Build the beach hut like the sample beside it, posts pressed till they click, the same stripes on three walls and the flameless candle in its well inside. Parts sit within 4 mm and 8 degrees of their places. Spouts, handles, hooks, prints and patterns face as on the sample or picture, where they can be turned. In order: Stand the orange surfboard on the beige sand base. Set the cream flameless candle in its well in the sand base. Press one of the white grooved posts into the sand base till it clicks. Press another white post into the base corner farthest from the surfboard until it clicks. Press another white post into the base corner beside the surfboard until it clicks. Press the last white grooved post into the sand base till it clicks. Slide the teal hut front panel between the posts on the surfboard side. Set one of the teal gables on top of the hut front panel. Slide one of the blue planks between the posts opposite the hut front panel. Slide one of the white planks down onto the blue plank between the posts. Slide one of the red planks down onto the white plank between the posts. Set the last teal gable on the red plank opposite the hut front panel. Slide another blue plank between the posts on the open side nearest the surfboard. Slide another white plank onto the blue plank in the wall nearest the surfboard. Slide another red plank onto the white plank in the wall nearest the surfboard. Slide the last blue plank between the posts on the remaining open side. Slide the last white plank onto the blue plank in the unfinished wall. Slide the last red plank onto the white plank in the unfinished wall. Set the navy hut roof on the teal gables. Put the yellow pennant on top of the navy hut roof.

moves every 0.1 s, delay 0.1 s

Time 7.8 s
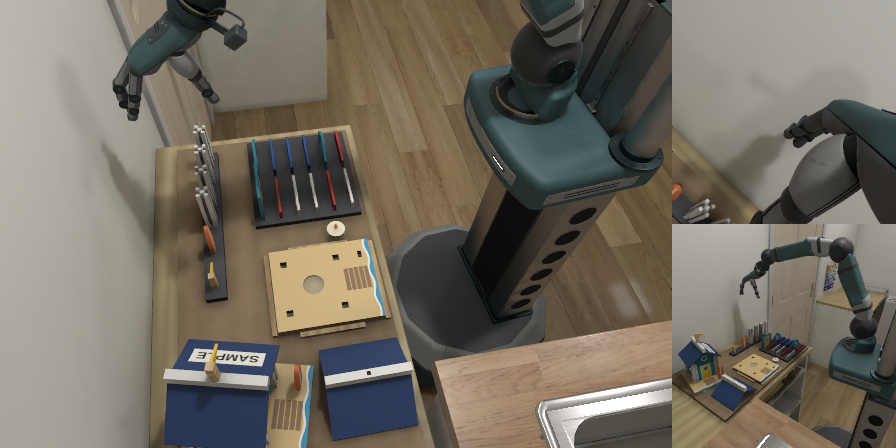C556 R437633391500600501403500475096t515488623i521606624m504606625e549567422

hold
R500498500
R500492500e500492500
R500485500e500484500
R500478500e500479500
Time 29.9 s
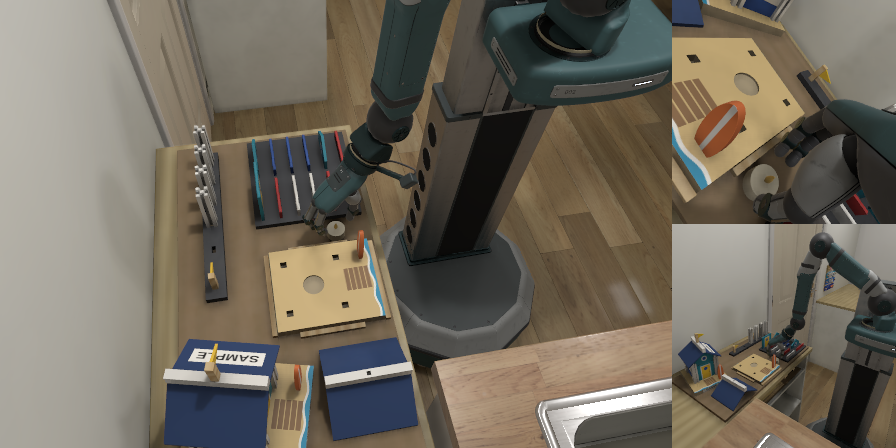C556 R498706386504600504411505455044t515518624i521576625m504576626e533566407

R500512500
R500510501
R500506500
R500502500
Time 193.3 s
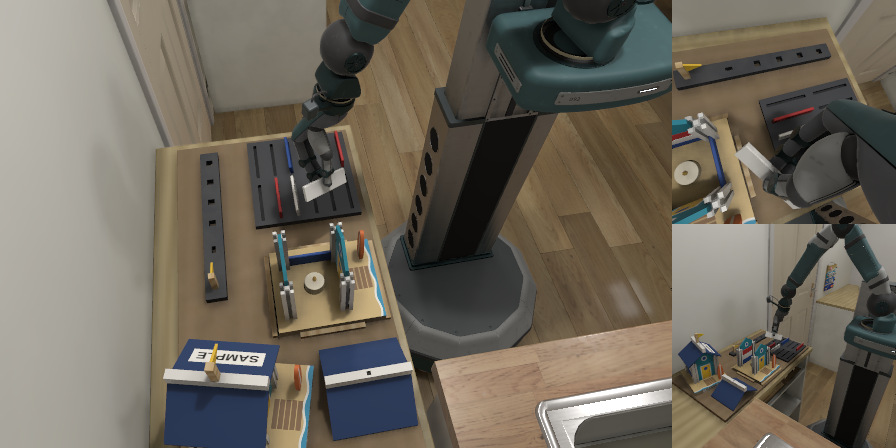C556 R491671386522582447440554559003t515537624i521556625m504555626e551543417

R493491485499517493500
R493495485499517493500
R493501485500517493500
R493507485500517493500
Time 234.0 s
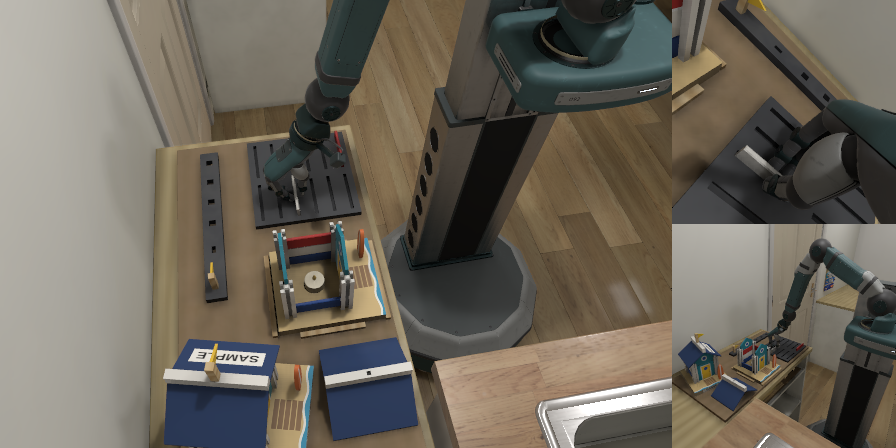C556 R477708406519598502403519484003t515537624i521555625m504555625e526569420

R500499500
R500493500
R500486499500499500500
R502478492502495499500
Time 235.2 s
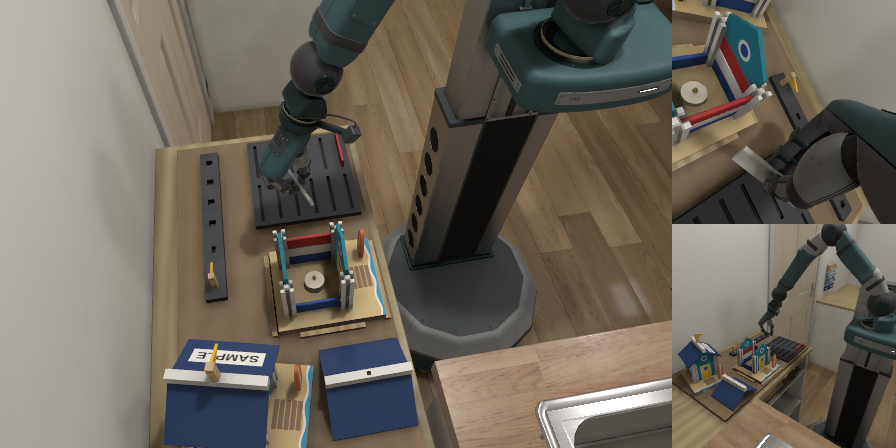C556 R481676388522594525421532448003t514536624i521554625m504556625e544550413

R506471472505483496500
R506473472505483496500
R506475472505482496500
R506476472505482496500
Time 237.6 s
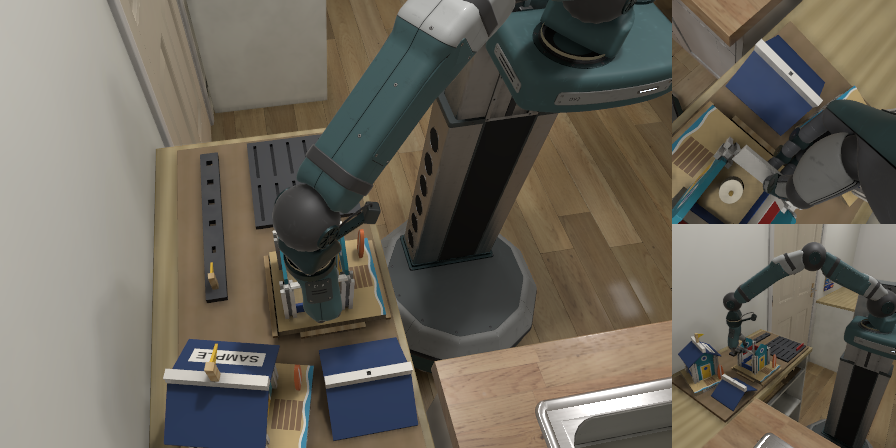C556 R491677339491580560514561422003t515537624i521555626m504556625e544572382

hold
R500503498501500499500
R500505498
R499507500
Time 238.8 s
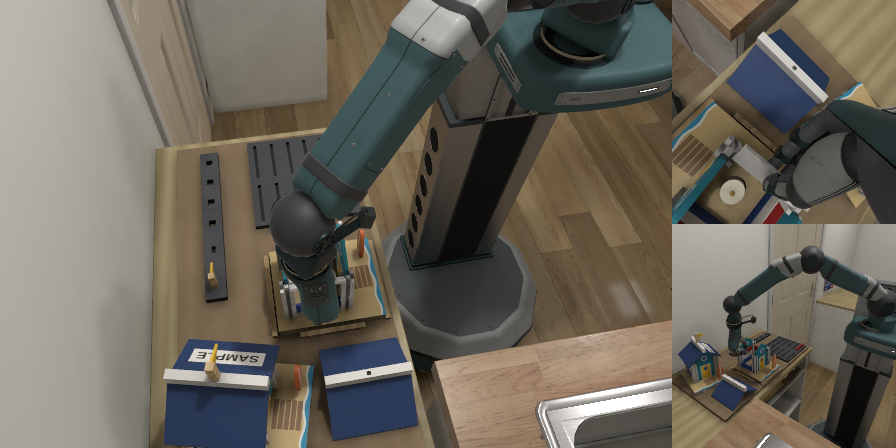C556 R490681341492579561513561422003t515537624i521555626m504556625e542575381

R500500503
R500499503
R499499503
R499500502
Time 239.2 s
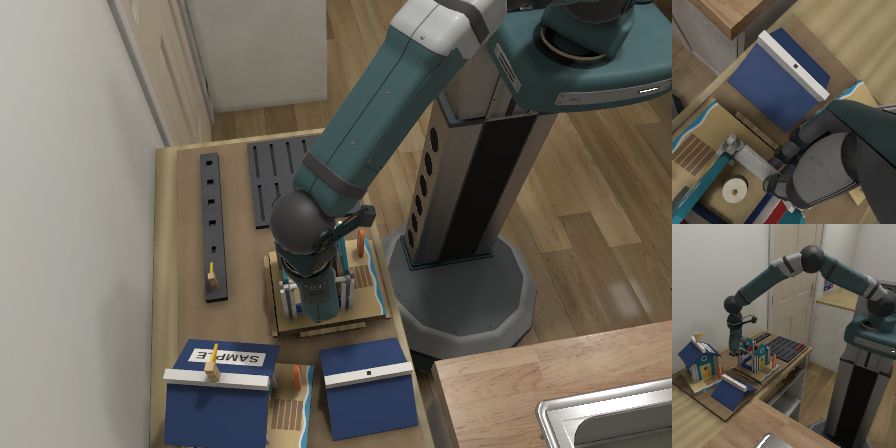C556 R490681341492579561513561422003t515537624i521555626m504555625e542574382

R500501500
R500502500
hold
hold
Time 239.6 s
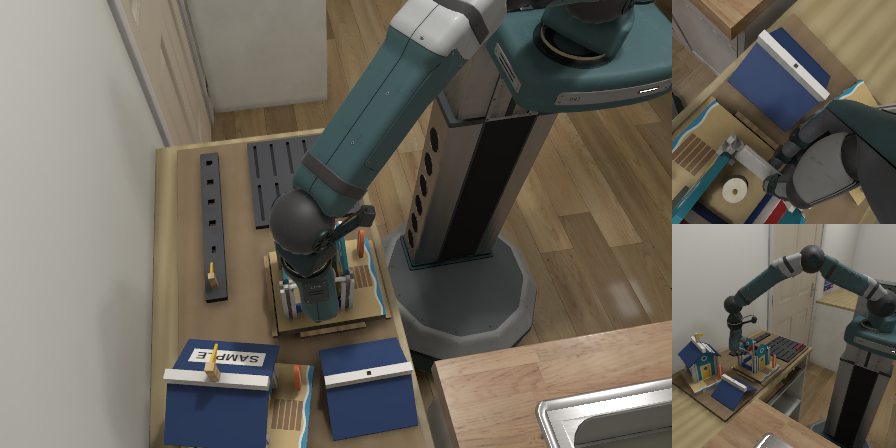C556 R490681341492579561513561422003t515537624i521555626m504555625e542574382

hold
R500500502t499501499i499498499
R499500504500501500500t499501500
R499500505i500498499
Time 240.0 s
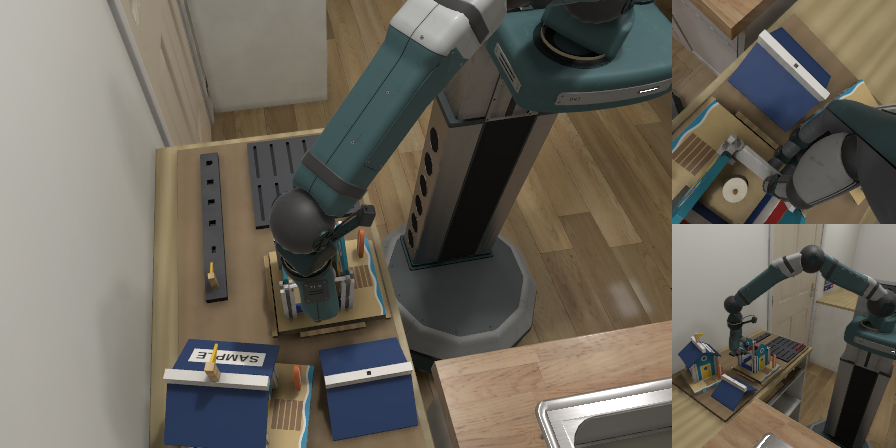C556 R490681342493579561513561422004t515536624i521555626m504555625e542574382

R499500506
R499501505i500499500m500500501
R499502505t500503499
R499502504501501499500
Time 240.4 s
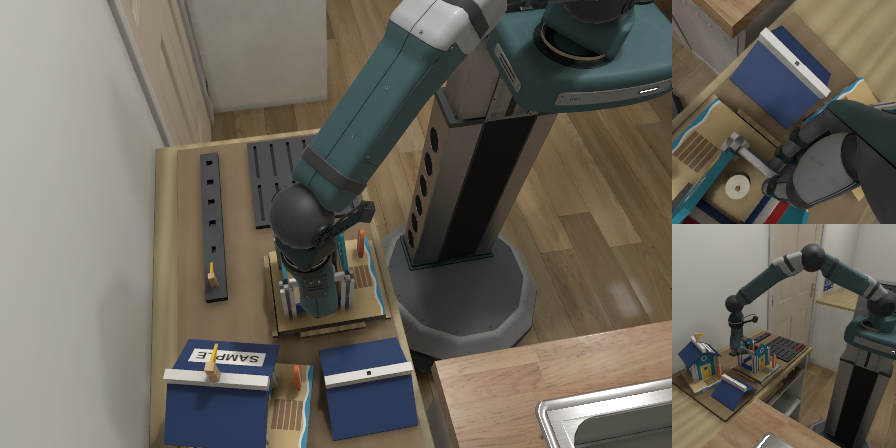C556 R490681343492579561512561422006t515535625i521555626m504556625e542573383

hold
hold
R499502504
R499503505
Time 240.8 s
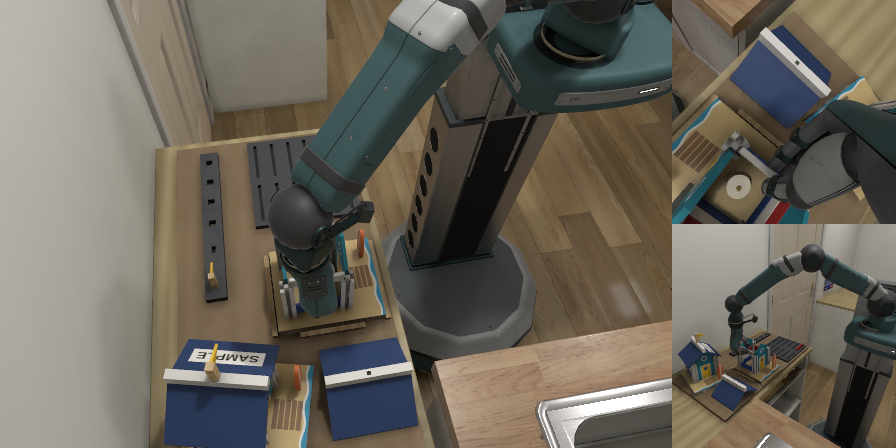C556 R490681343493579561512561422006t515535625i521555626m504557626e542574383

R499505505
R499507505t500503499
R499511504
R499514503
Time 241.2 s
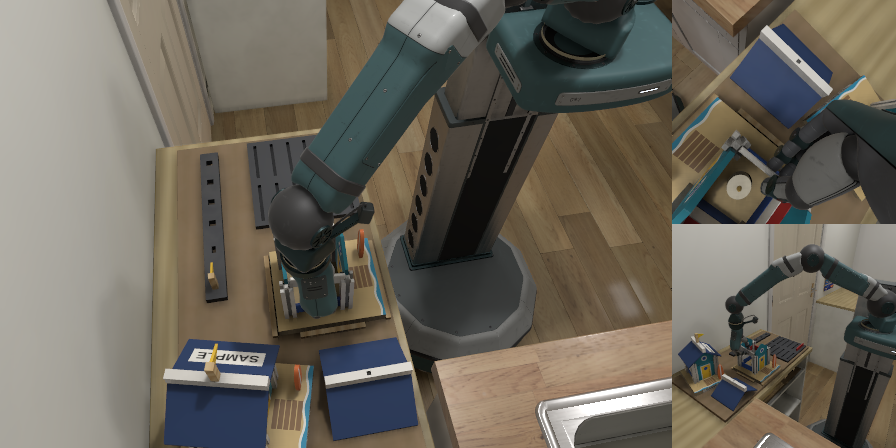C556 R490682343493579561512561422007t516534625i521555626m504557626e542575383

R499516503
R499519503
R499522503
R499525503
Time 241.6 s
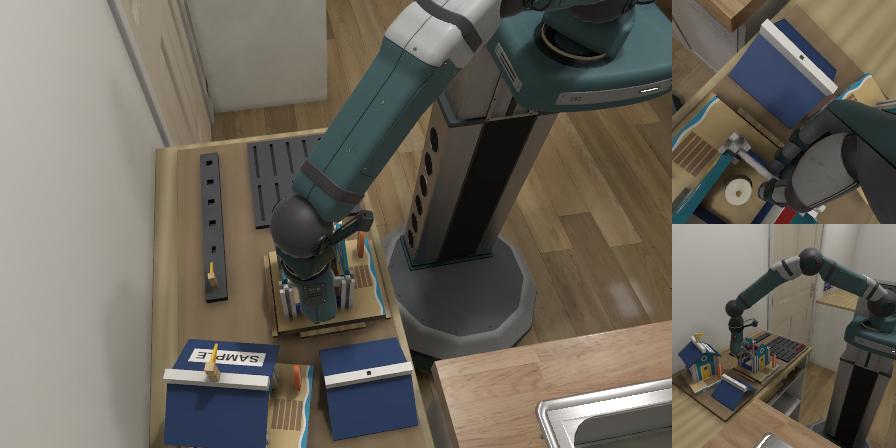C556 R490687343493579561512561422010t516528626i521550624m504555626e540578381

R499526503
R500529503
R499521501
R499516501t498507499
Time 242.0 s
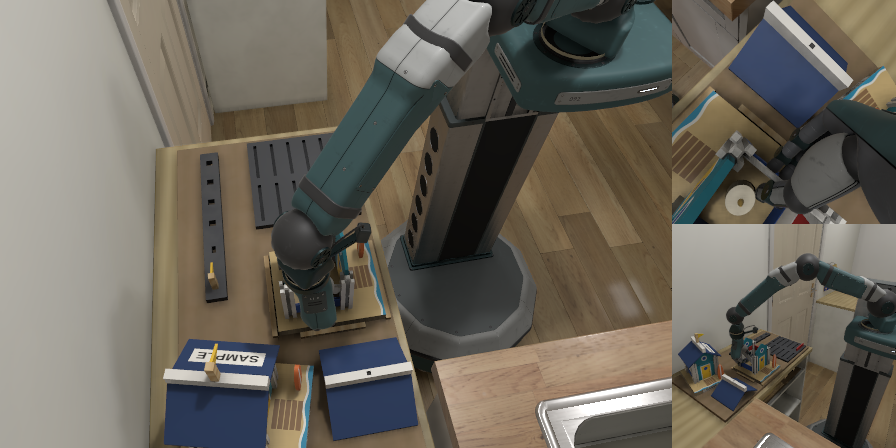C556 R490696344494579561512561422011t518529625i521555626m504555626e539583380

R499508500t499501500
Rt499497500i500499499m500501500
Rt499495500i500502500m500504500
R500502500t499495500i500505500m500506500
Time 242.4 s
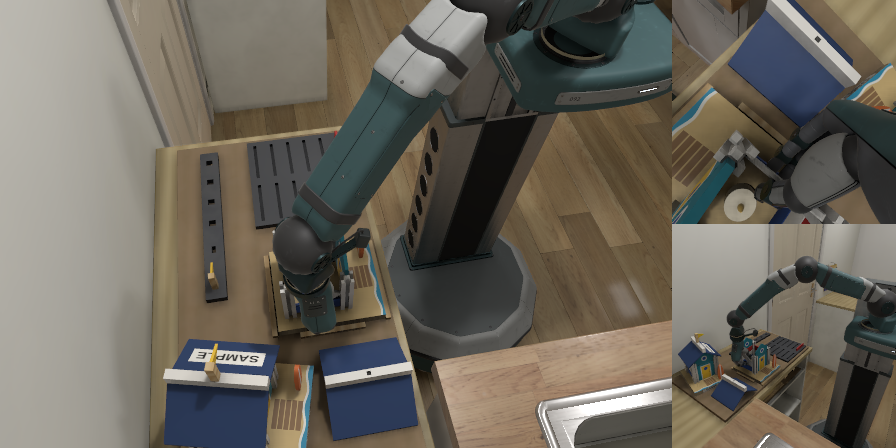C556 R490697343494579561512561422015t518525626i521555625m504556626e538584380

Rt498495499i500513500m500510500
Rt497498499i500510500
Rt498502499i500506500
Rt499506499
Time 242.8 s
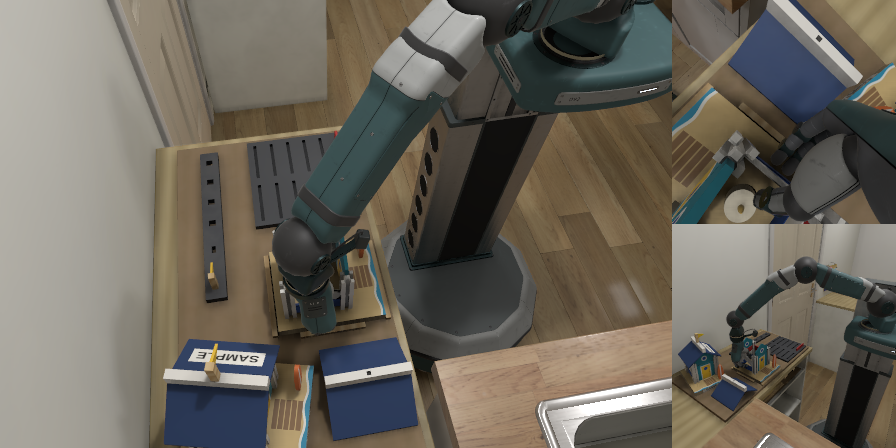C556 R490698343494579561512562422029t516522625i521566626m504566626e538584380

hold
hold
R500499501497499503500
R501497502495499506500
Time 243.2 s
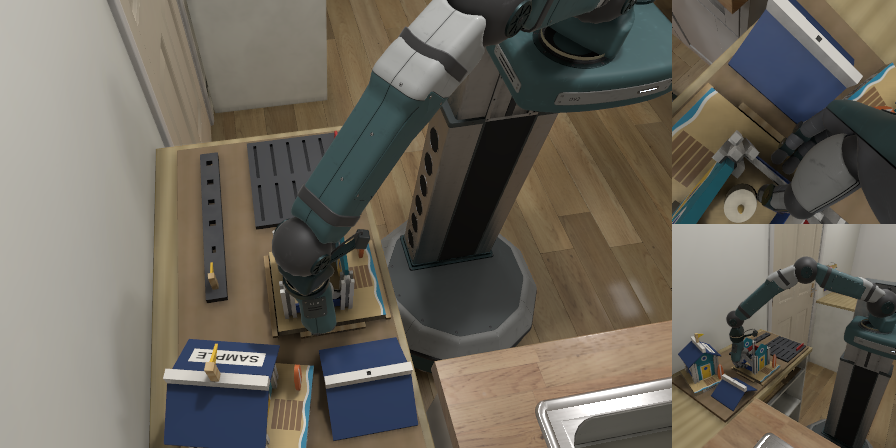C556 R490698343492580560512561421024t516527624i521566626m504566626e539583380

R502494503493499508500
R502492503491498510500
R502492502490497512500
R503493501490497512500
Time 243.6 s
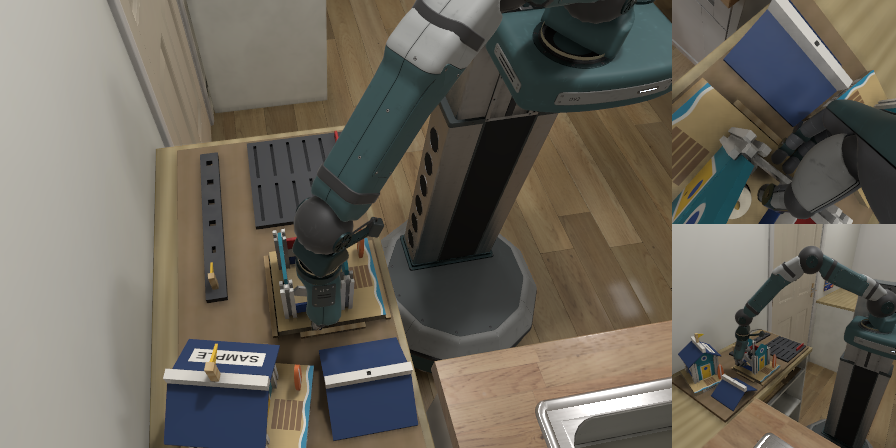C556 R490695344479584549506552415024t516527624i521566626m504566626e542572383

R503493501491498511500
R503494501492498510500
R502496500493498508500
R501497500496499505500
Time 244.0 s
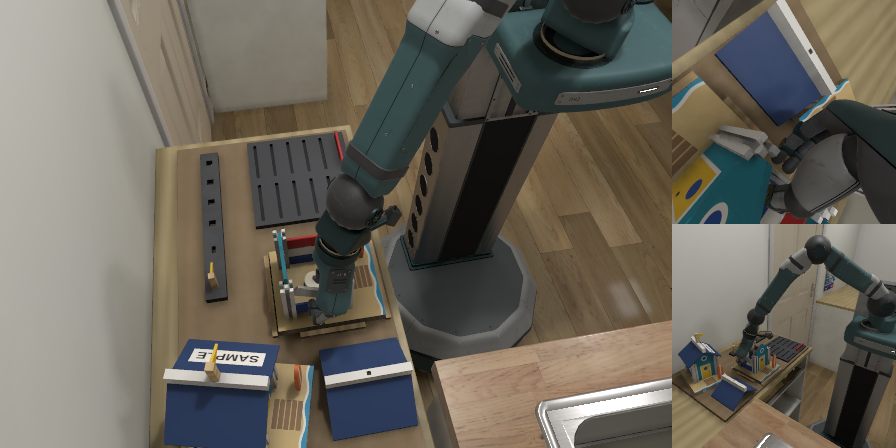C556 R490693344465585538501541409024t516527624i521566626m504566626e546565386

R500498500498500503500
R500499500499500501500
hold
Rt499504500i500494500m500494500
hold
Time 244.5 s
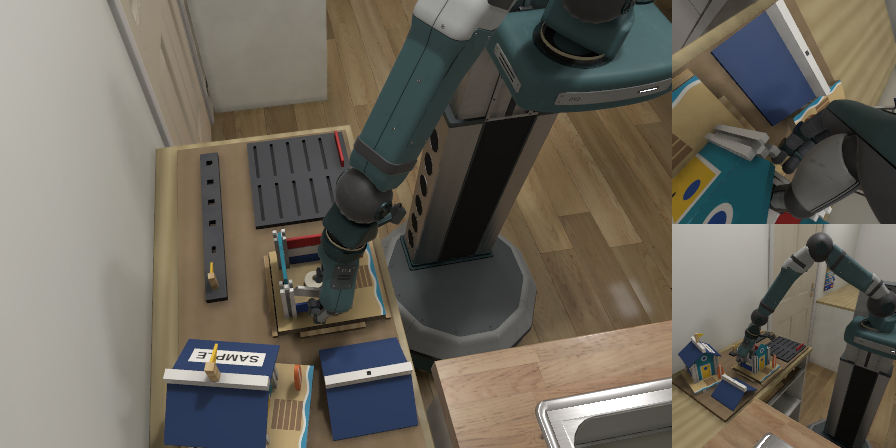C556 R490692344463585536501540408024t516527624i521566626m504566626e546564386

Rt500504500i500494500m500494500
Rt500504500i500494500m500494500
Rt500504500i500494500m500494500
Rt500504500i500493499m500494499
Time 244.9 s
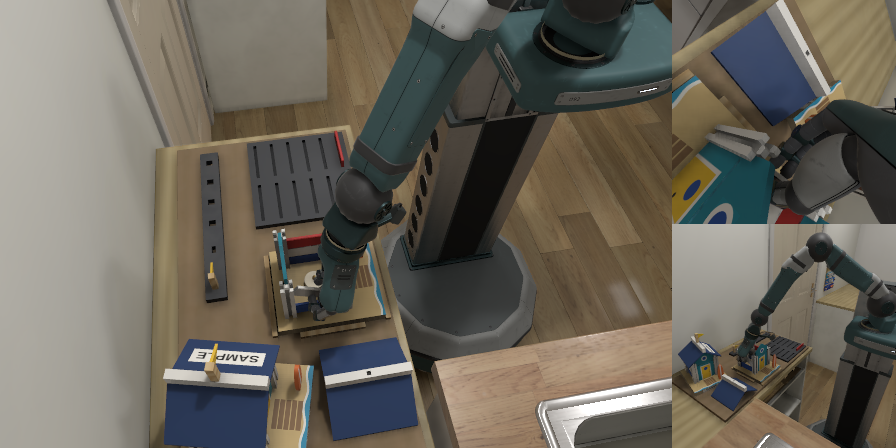C556 R490692344463585537501540408011t515532624i521558626m504558626e546564386

Rt500504500i500493499m500494499
Rt500505500i500498499m500499499
Rt500503499i500497499m501498499
Rt500504499
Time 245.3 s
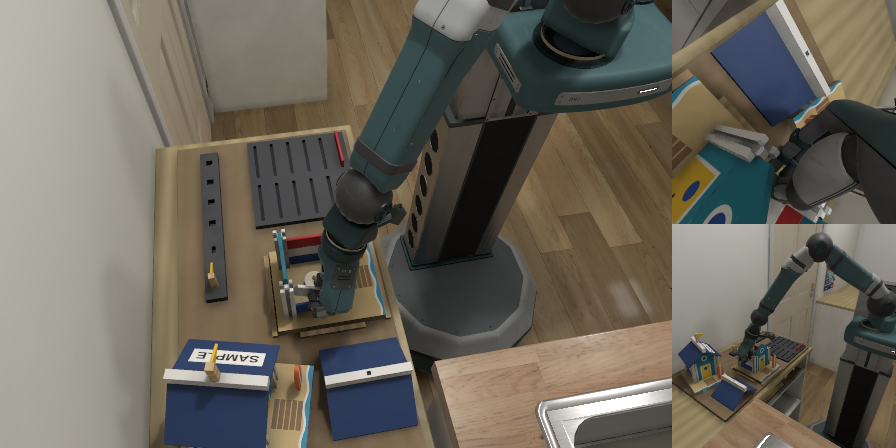C556 R490692344463585537501540408005t515535625i521555626m504555626e546564386

Ri500496499
Rt500503499
hold
hold
R501499501498499503500
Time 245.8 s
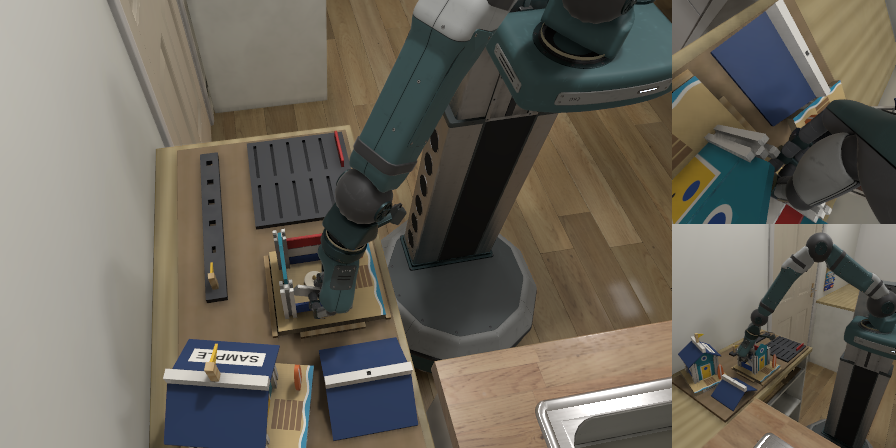C556 R490692344463585537501540408005t515535624i521555626m504555626e546564386

R501497501496499505500
R501495501
R500494501
R499494500
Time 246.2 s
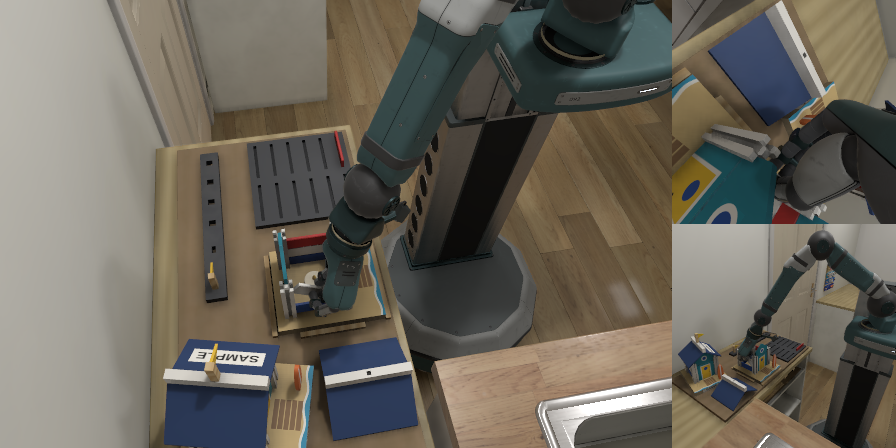C556 R491690344459585533500536407005t515535624i521555626m505555626e547562387

R500494501
R500496501
hold
hold
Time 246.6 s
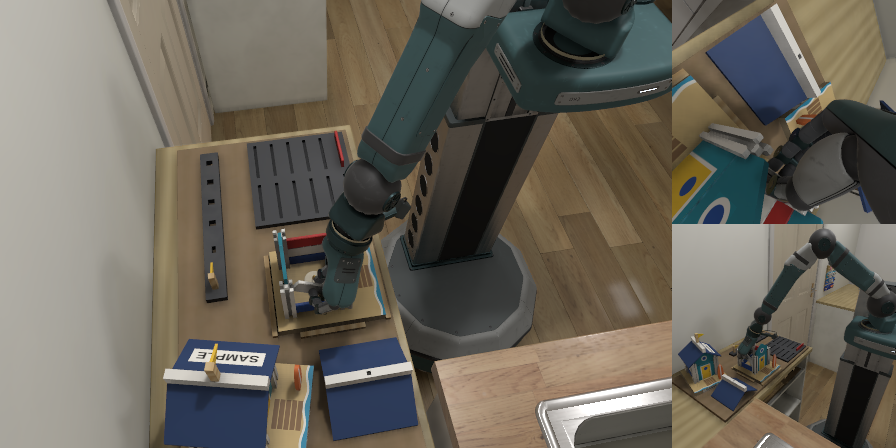C556 R491689344459585533500536407005t515535624i521555626m505555626e548561388

R500498500
R500496501t501503499
R500494501
R500495500
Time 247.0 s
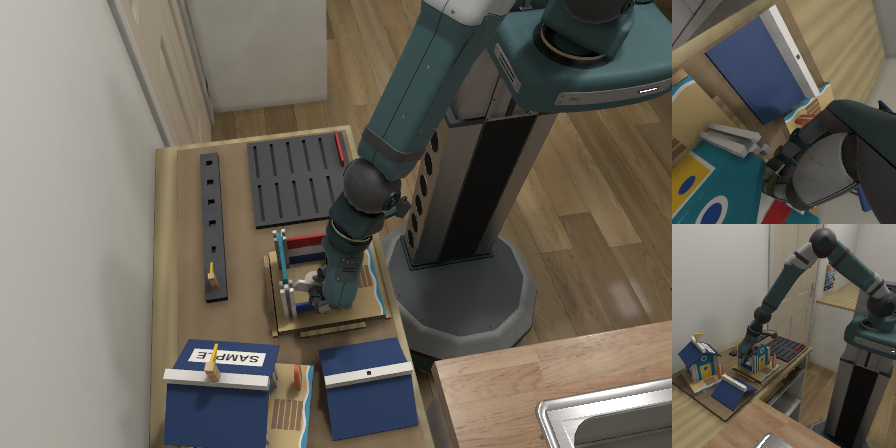C556 R491687344459585533500536407005t516535624i521555626m505555626e548560388

R500497500
hold
hold
R500497501
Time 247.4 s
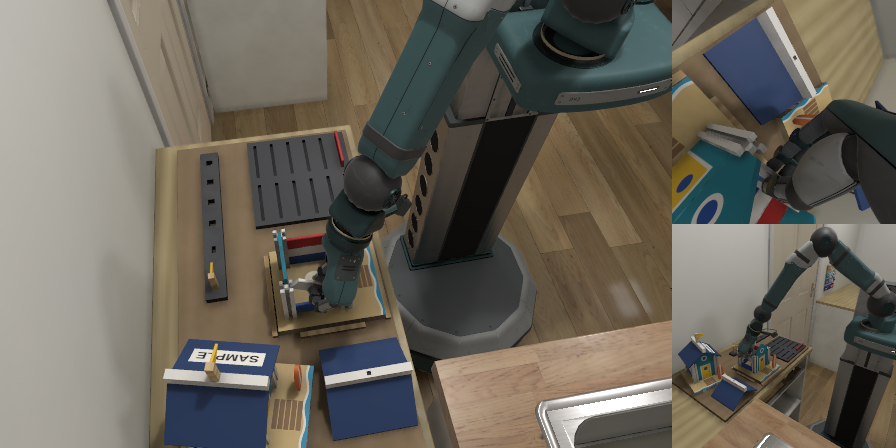C556 R491687344459585533500536407004t516535624i521555626m505555626e549560388

R500495501
R499493501
R499493501
R498492500
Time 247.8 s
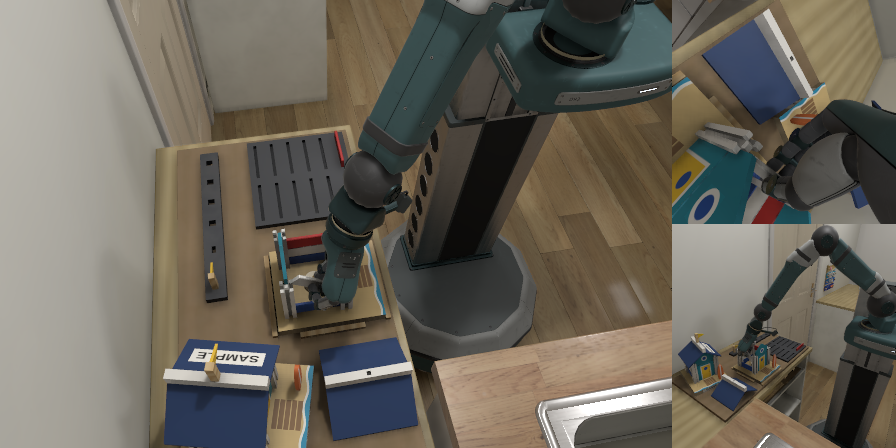C556 R490684344459585533500536407004t516535624i521554626m505554625e549558389

R497492499
R496491499
R496490500
R497488500
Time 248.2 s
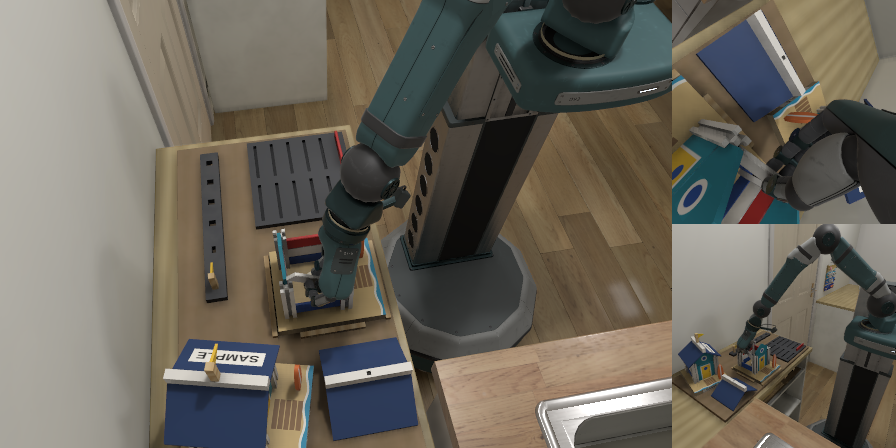C556 R489680344459585533500537407004t516536624i521554626m505554625e550557390

R498486500
R499483500
R499482500500500500500
R499482500
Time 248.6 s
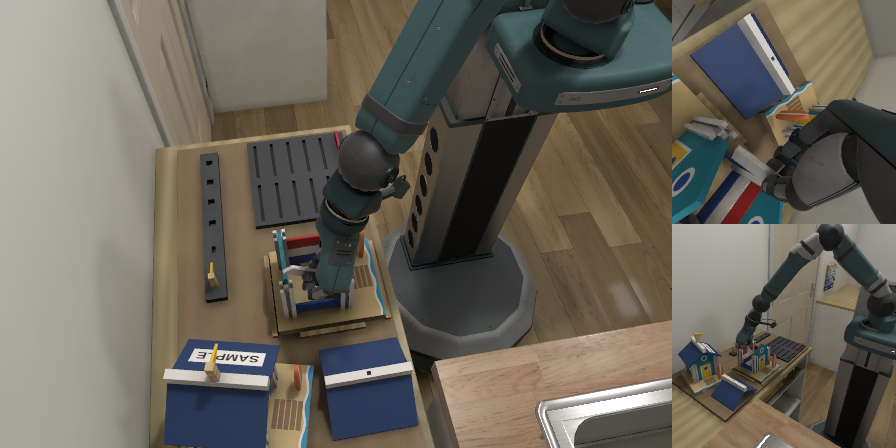C556 R488674344459585533500537407004t516536624i521554626m505554625e553553393

R500485500
R500491500
hold
hold
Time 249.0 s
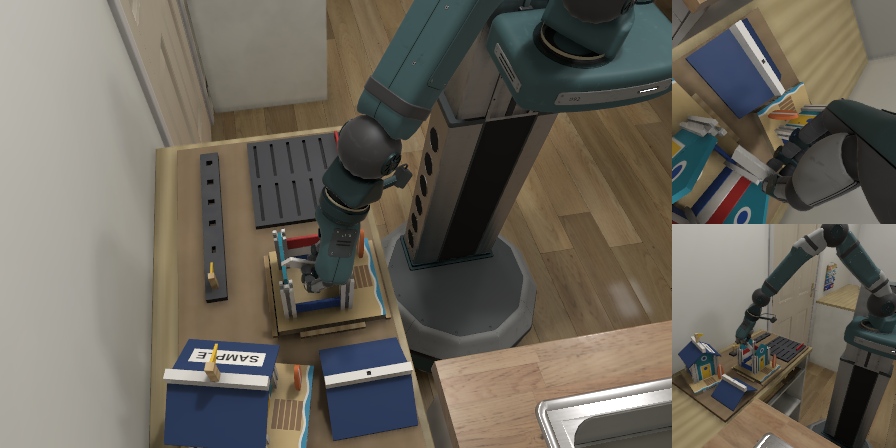C556 R488670344459585533500537407004t516536624i521554626m505554625e554551394

R497493502499503500500
R495484505499505499500
R491472509498508498500
R487463512497511498500
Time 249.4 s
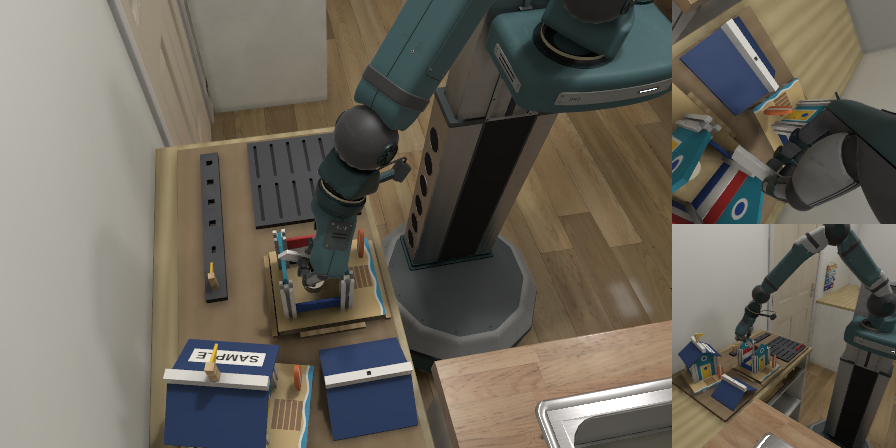C556 R486663346462586535494535407004t516536624i521554626m505554625e555548397

R484458514496514498500
R482460516496515497500
R481470518496516497500
R479483519496516497500
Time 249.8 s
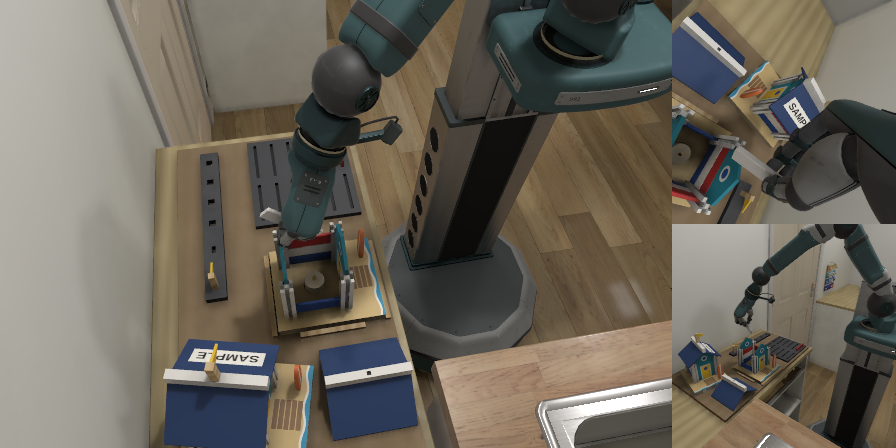C556 R480647352473589536475530408004t516536624i521554626m505554625e558543404

R478497520496517497500
R478507520495517497500
R479516520495518497500
R479522520495517497500
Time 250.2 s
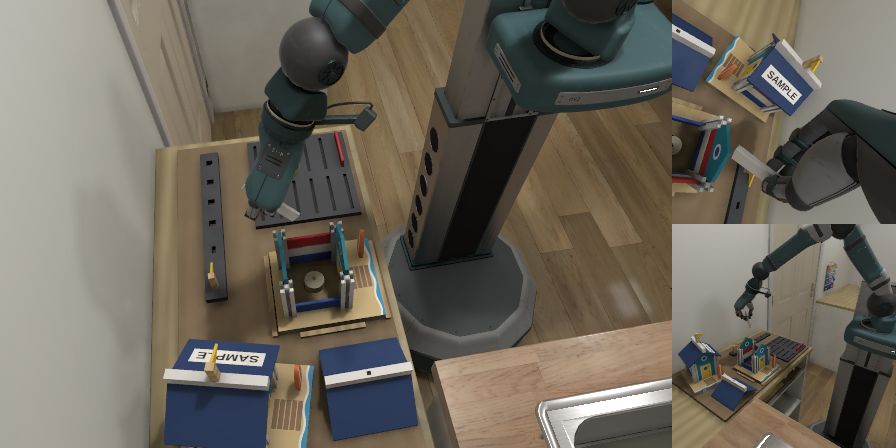C556 R472649360487593535453525415004t516536624i521554626m505554625e553546406

R479526520495517498500
R479528521495517498500
R479528521495517498500
R479529521494517498500
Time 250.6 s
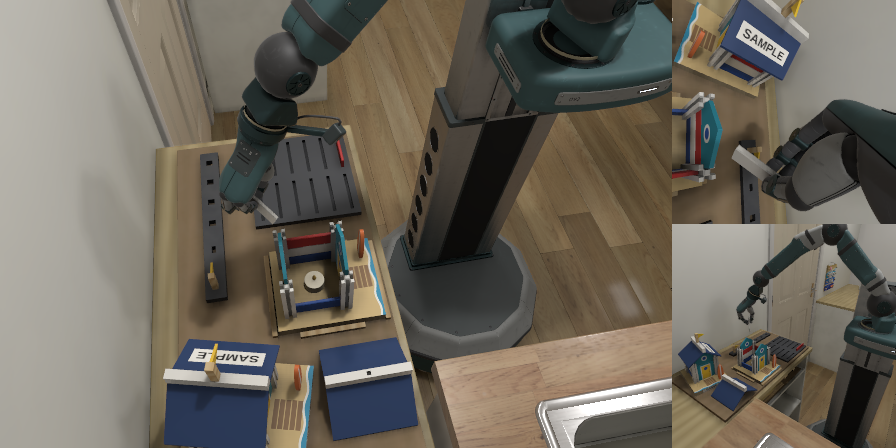C556 R463661368499595530434522428004t516536624i521554626m505554625e544552407

R481534519495516499500
R483539517495514499500
R487541514496511499500
R491542510498507500500
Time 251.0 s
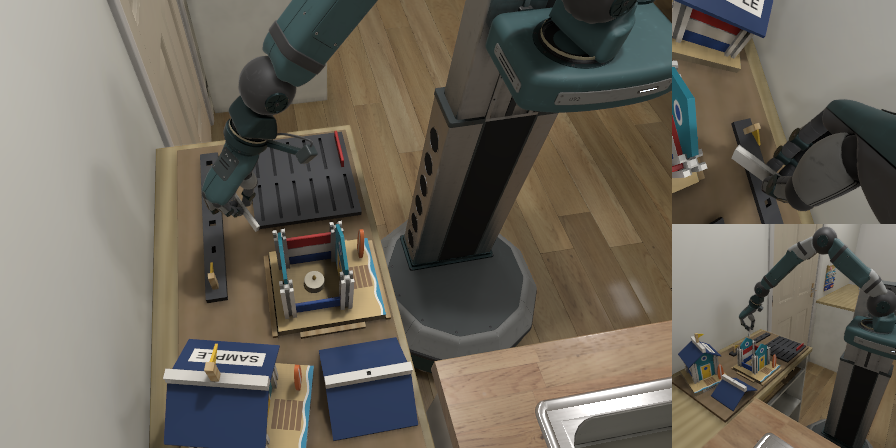C556 R456677375507597522421519442004t516536624i521554626m505554625e535562408

R495543505499504500500
R498542502
R500538501
R500533500
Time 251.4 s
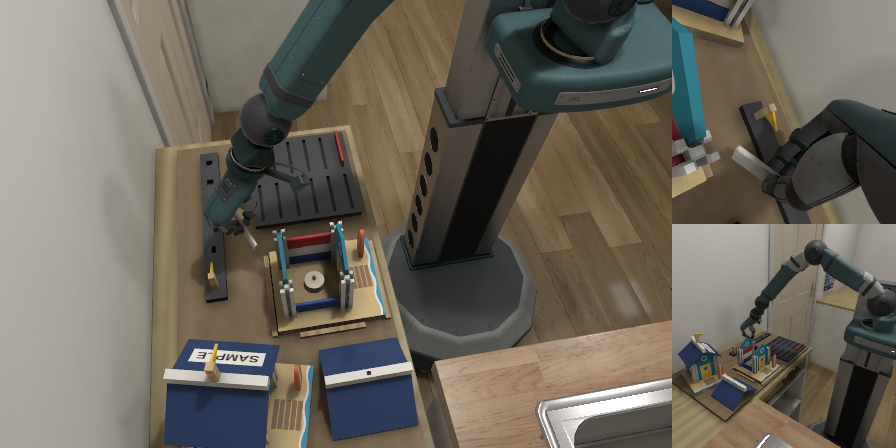C556 R455695376508597521419519445004t516536624i521554626m505554625e528573406

R500524500
R501515500
R500507500
hold
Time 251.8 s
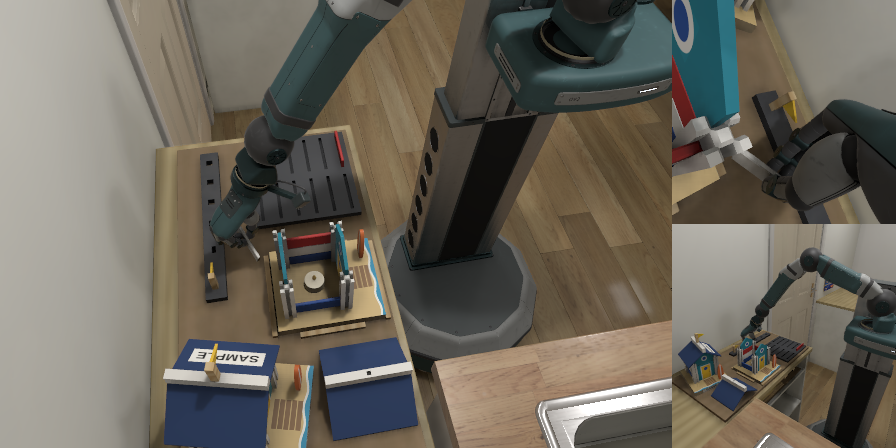C556 R455702376508597521419518445004t516536624i521554626m505554625e526578405

hold
hold
R501503500500500501500
R500507500i500496499
R500508499
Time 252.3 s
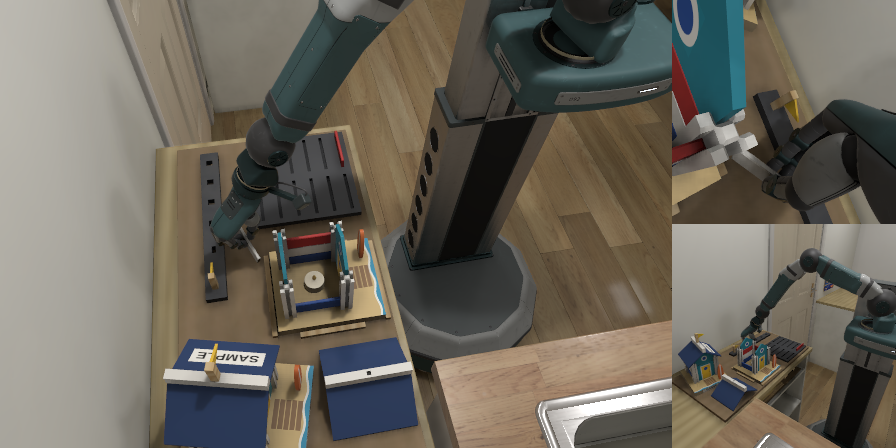C556 R455704376507598521419518444004t516536624i521554626m505554625e525579405

R499506499i500497499
R499505501500501500500
R499505503
R498505504t500502500
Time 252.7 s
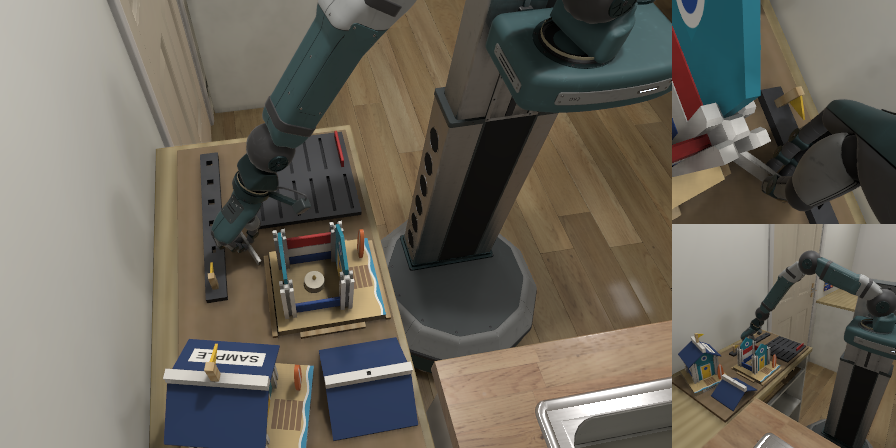C556 R455706377507598521418518445003t516535624i522554626m505554625e525581405

R498505503500501501500
R498505502
R499504502t500503499
R499504502
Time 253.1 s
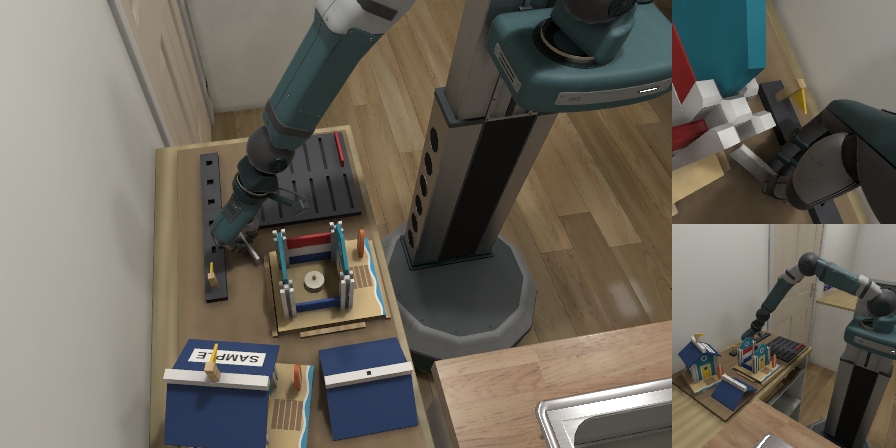C556 R454708378507598520418517446004t515535624i522553626m505554625e524583405

R499503502
hold
R500502501
hold
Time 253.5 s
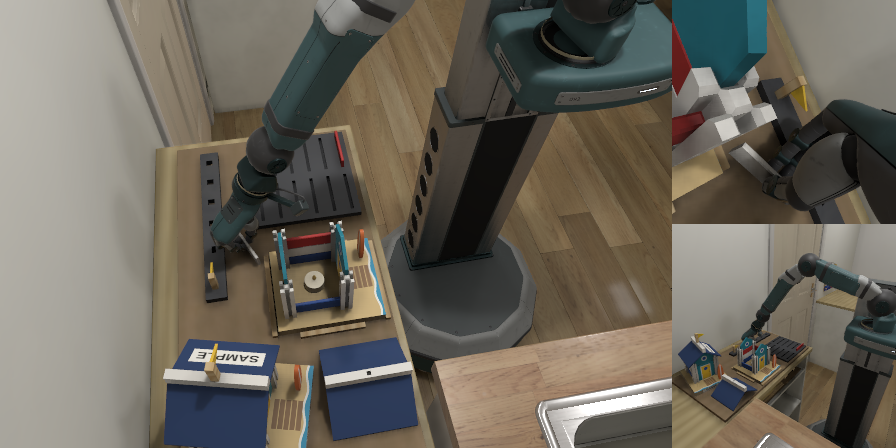C556 R453709378507598520418517446003t515535624i522553625m505554625e524583405

hold
Rt501502499i500499499
Rt500501500i500499500
Rt500499500i500501500m500501500
Rt500497500i500503500m500504500
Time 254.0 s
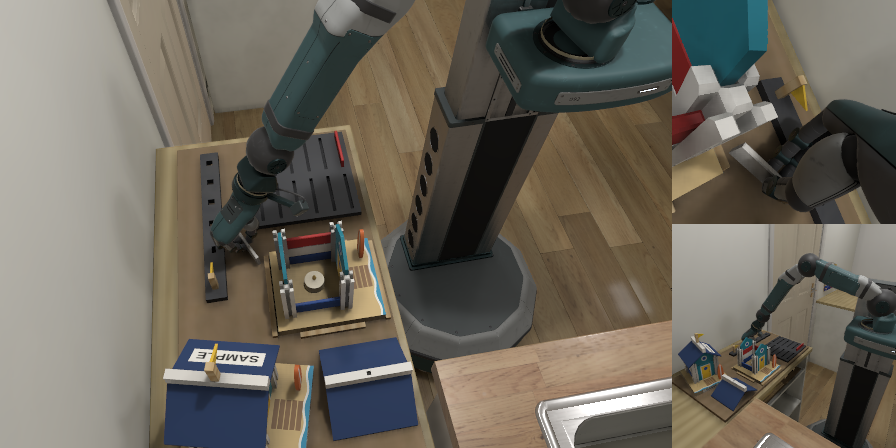C556 R453709378507598520418517446004t515534624i522553626m505554625e523583405

Rt500496500i500504500m500505500
Rt500497500
Rt500501500i500505500m500503500
Rt500502500m500502500
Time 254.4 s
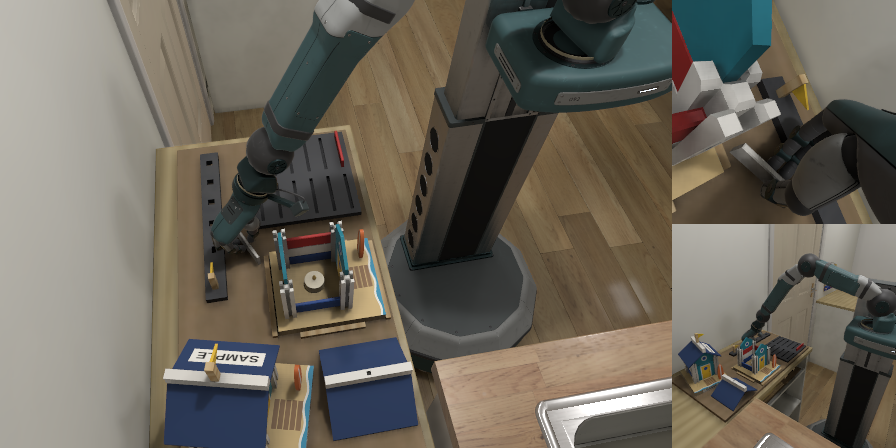C556 R454709378507598520418517446012t515531624i522557625m505559625e523584405

hold
hold
hold
hold
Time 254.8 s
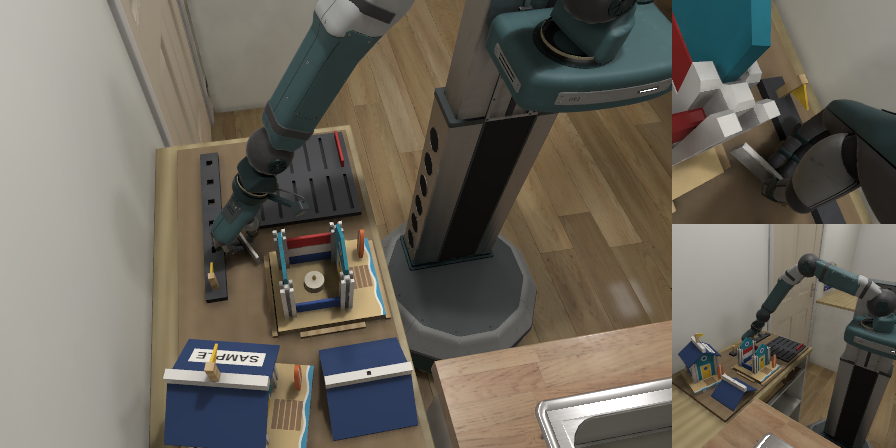C556 R454709378507598520418517446012t515533624i522560625m505560625e523584405

R502499500499500502500
R504499499499499504500
R505499499499498505500
R504499499499499504500
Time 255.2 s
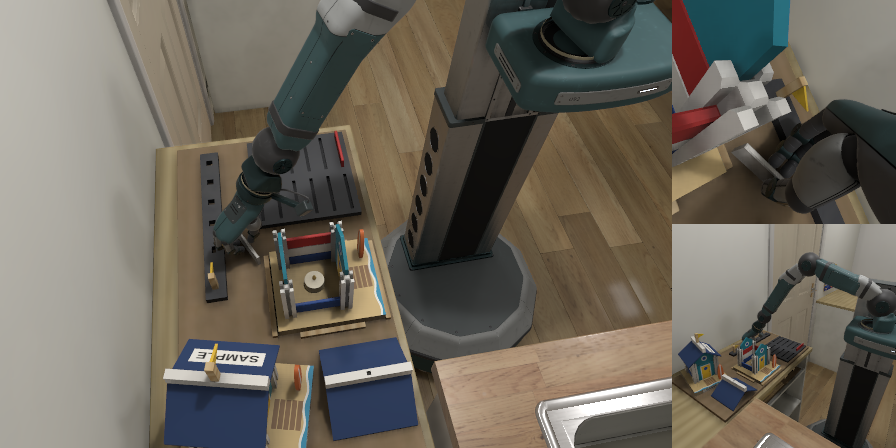C556 R455709378502598519418512444012t515533624i522560625m505560625e524582405

hold
R501500500500500501500
R500500500
Rt500505500i499496500m500496500
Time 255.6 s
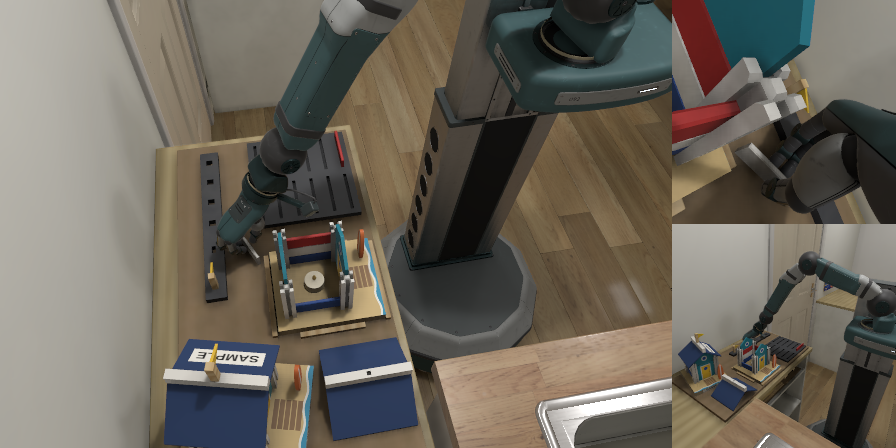C556 R455709378499598519418510444012t515533624i522560625m505560625e524581405

hold
Ri500495500m500496500
Rt500504500i500495500m500496500
Rt500499500i500495500m500496500
